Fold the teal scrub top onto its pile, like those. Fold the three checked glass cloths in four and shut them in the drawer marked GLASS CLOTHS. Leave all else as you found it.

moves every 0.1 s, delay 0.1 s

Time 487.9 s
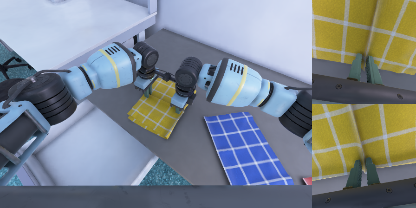C554 R528624336500600500553500585012e593565295 L493624358500600500446501416012e440560302 E500554

L500501500
R500501500500500500508 L500501500500500500508
L500501500
R500502499500500500508 L500502500500500500508
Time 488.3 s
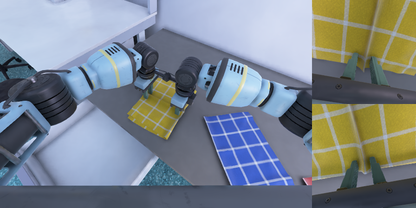C554 R528624336500600500553500585028e593566295 L493624358500600500446501416028e440560302 E500554

hold
R500501500500500500508 L500501500500500500508
R500501501 L500501500
R500502500 L500502500
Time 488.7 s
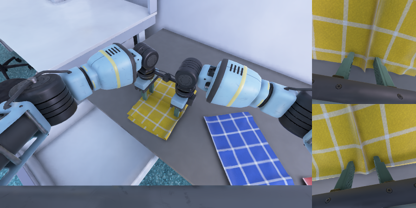C554 R528624336500600500553500585044e593566295 L493624358500600500446501416044e440560302 E500554

hold
L500502500
R500501500
hold
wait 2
